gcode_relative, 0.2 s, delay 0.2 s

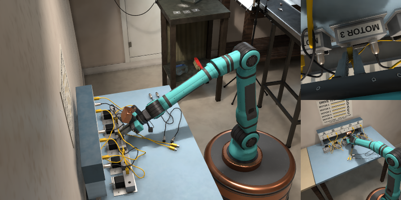R 845 18 72, 85 -8 -53, 9 100 -1, 12. Base. Camera 1072 1379 1283, -23 -77 -59, -95 31 -4

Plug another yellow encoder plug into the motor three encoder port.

G91 G1 X-0.3 Y-0.7 Z-4.4 A0.0 B0.0 C0.0 S0.0
